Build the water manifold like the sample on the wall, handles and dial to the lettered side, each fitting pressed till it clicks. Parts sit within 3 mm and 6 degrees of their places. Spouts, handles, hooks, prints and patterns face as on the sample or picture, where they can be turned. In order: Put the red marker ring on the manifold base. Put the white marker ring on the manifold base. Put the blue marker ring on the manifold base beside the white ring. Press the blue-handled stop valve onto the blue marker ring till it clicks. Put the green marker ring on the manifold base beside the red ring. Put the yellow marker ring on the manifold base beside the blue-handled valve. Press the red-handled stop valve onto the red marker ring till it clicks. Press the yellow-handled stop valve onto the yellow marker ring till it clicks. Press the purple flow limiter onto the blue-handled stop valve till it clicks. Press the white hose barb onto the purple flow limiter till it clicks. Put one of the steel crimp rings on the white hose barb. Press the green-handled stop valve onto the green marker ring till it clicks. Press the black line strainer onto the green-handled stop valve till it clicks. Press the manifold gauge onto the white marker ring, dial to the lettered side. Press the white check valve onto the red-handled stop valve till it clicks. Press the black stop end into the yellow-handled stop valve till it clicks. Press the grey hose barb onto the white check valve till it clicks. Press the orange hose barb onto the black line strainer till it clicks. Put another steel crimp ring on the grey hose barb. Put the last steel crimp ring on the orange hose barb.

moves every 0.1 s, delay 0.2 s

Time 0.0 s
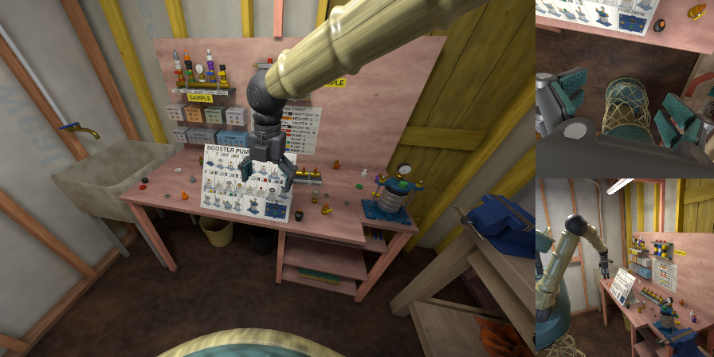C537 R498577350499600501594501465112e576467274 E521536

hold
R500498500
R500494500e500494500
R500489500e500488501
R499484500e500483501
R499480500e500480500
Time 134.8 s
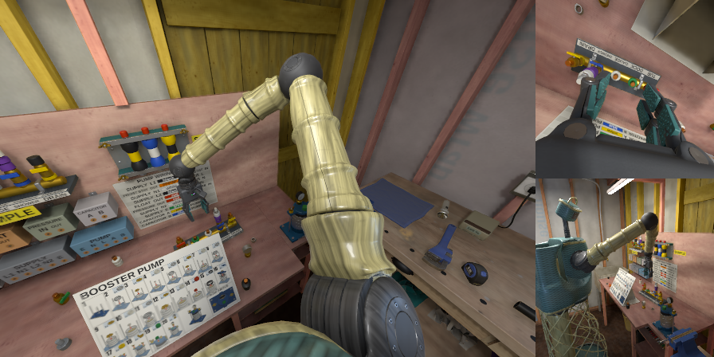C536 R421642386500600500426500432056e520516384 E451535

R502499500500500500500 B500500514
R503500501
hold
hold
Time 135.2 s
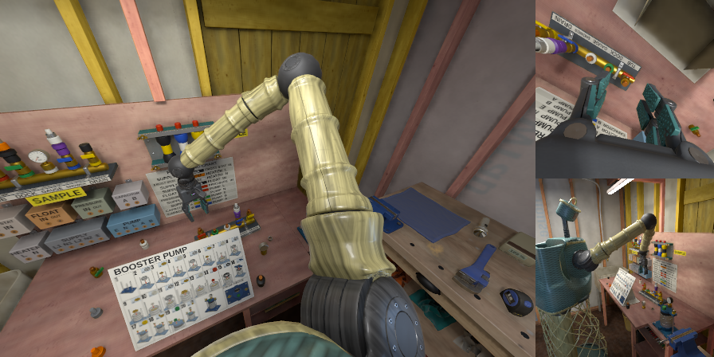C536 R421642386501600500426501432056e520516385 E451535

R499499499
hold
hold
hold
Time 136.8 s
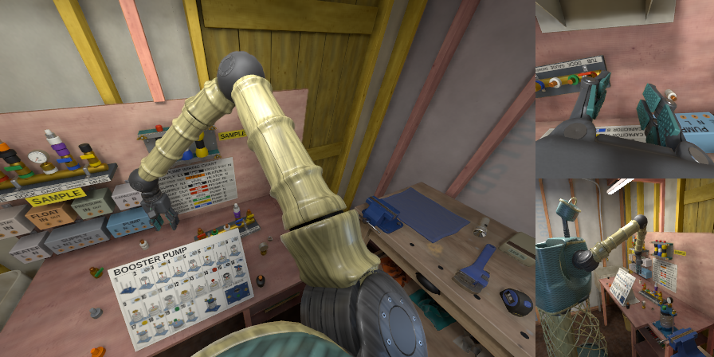C536 R387650375501600500400501502056e483515374 E451535

R441519479501534501500
R441519480501535501500
R441520481501535501500e450529469
R441521481501535501500e453533468
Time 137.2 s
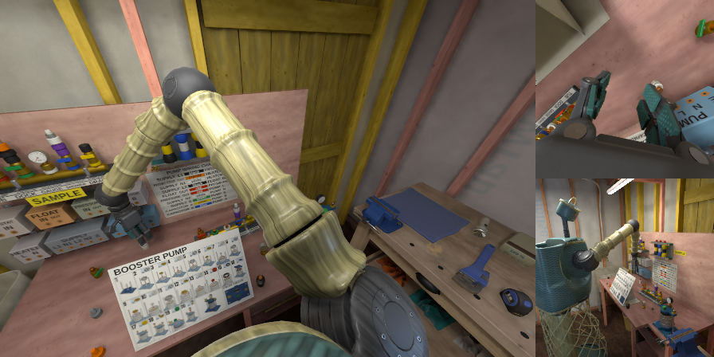C536 R361658365501600500415501553056e455522360 E451535

R441521481501535501500
R441521480501534501500
R442522480501534501500
R443523482501534501500
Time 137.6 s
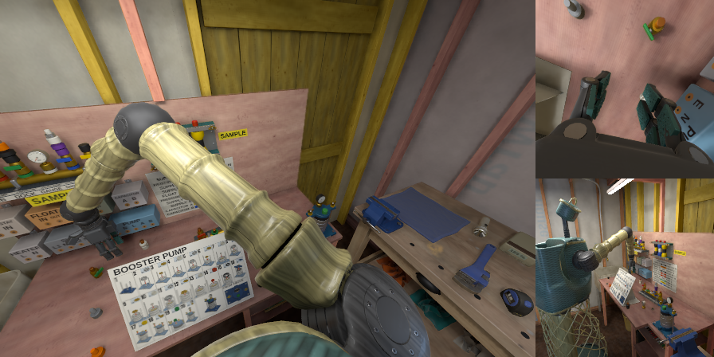C536 R335667356501600500454501589056e432536345 E451535

R448522484501534501500
R457521486501531502500
R471516491502523502500
R485511496501515501500
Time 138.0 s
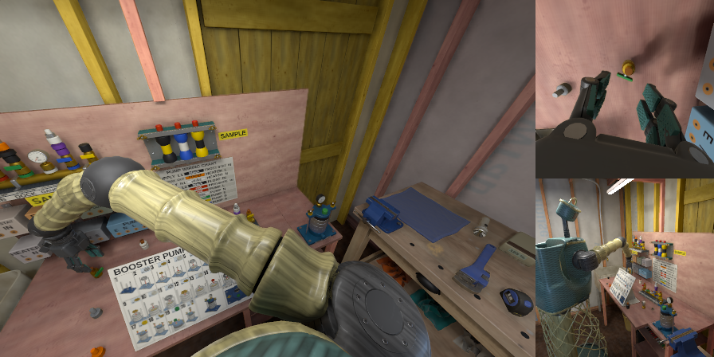C536 R314676349502600499499501600056e416560328 E451535

R494505499
hold
R500500501501500500500
hold
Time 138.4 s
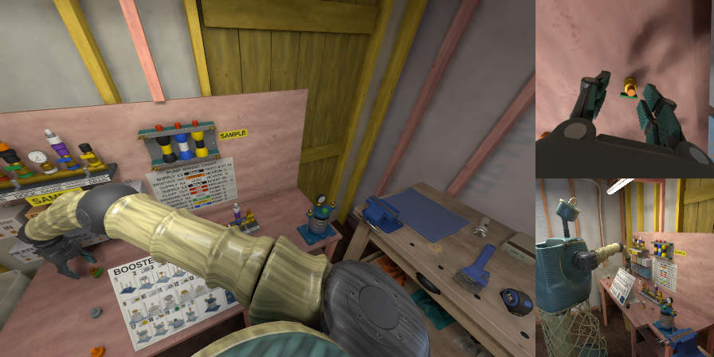C536 R305681346500600499523500597056e411573321 E451535

hold
hold
hold
R500499501
hold
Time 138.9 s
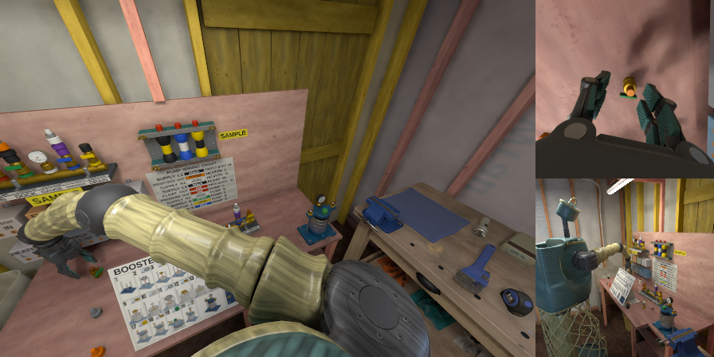C536 R305681346500600500523500597056e411573321 E451535

R500500501
hold
hold
hold
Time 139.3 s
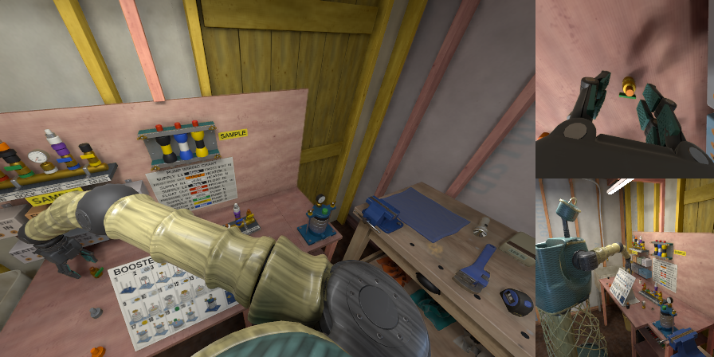C536 R305681347500600500523500597056e411574321 E451535

R505503504500492500500
R509508508500485500500
R507513507500490500500
R503517502500497500500
R500515499
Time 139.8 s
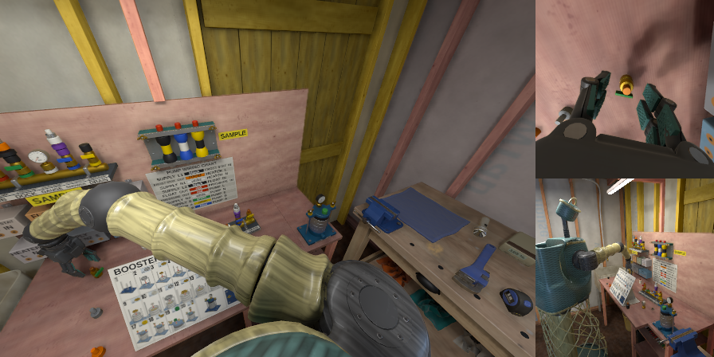C536 R307683349500600500512500599056e412573324 E451535

R499510499
hold
hold
R500499500
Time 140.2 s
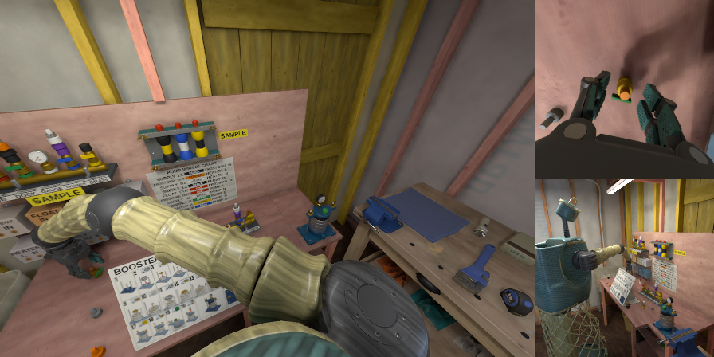C536 R307689349501600500509500600056e412578324 E451535

hold
hold
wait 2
R500499499
hold
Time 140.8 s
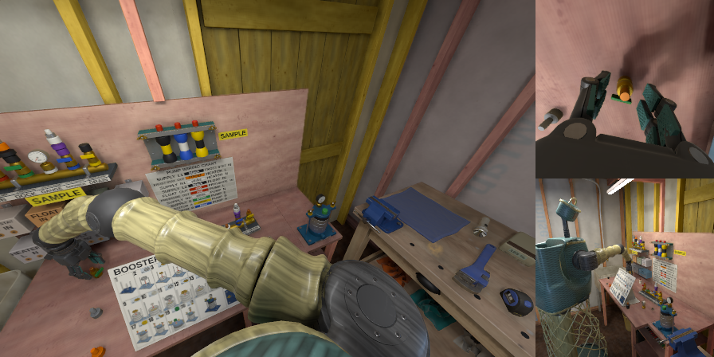C536 R307690349500600500509499600056e412578323 E451535

hold
hold
R500500500500500500460
R500500500500500500460
R500500499500500500460
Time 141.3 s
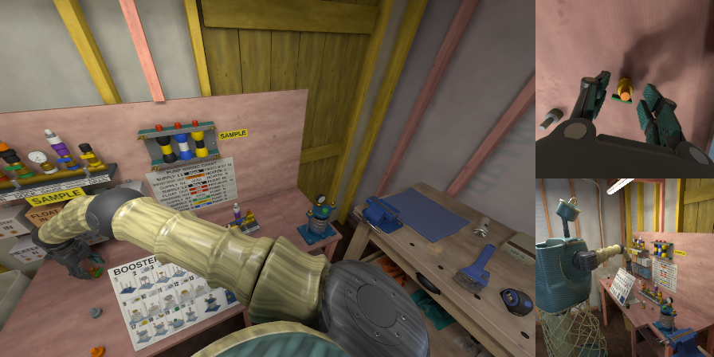C536 R307689349500600500509499600056e412578323 E451535

R500500499500500500465
hold
hold
R500496500
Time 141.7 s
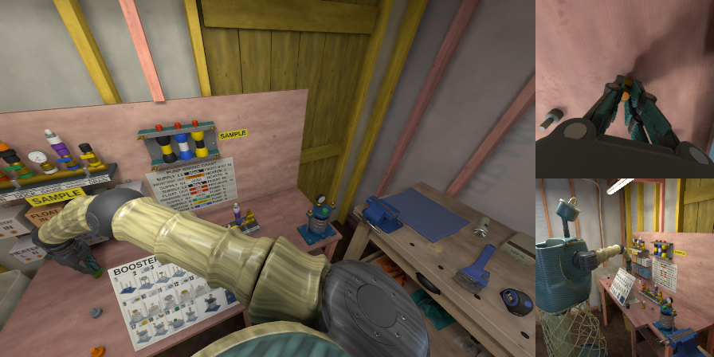C536 R307690349500600500509499600012e412578323 E451535

R501490501
R510483504
R525478509499501500500
R538473516499503500500e520442525
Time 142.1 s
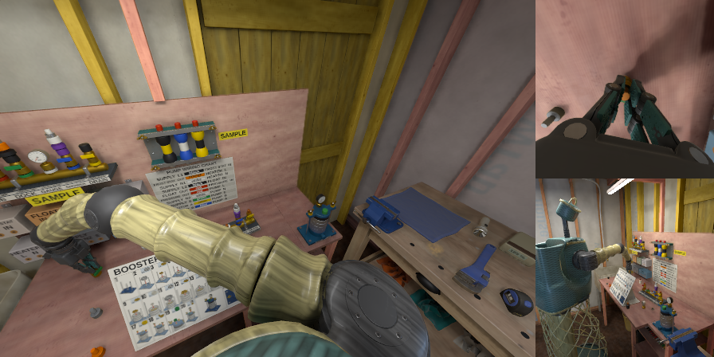C536 R308687349500600501509499600011e412576324 E451535

R547471520500506500500e524439526
R551472520500510500500
R553473520499512499500
R553474521499512499500
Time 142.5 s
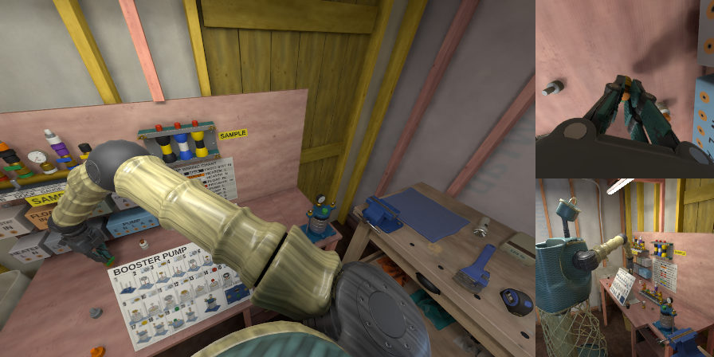C536 R325676356499600501516499599011e419552332 E451535

R553475522500513499500
R554476521500513499500
R554477521500513499500
R554478521500513499500
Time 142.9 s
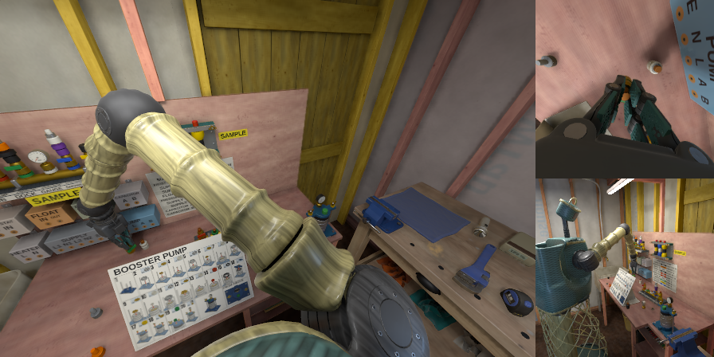C536 R348665365499600501535500594011e432529339 E451535

R555480522499512499500
R556481522499512499500
R556482522500513499500e534472510
R556484522500513499500
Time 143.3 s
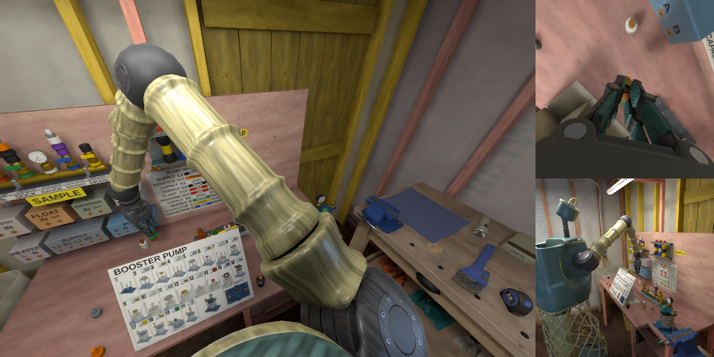C536 R372656375499600500551501586011e446512343 E451535

R556486522500513499500
R556489522500513499500
R557493522500512499500
R556500522500512499500
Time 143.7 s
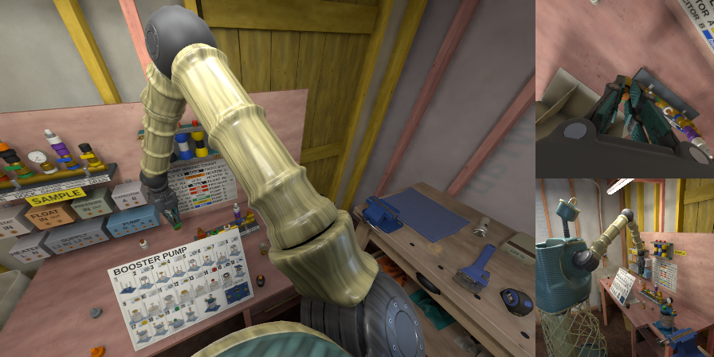C536 R397650384499600500567500574011e461500347 E451535

R555508522500513499500
R547519519500512499500
R534529513500512499500
R520530507500510499500
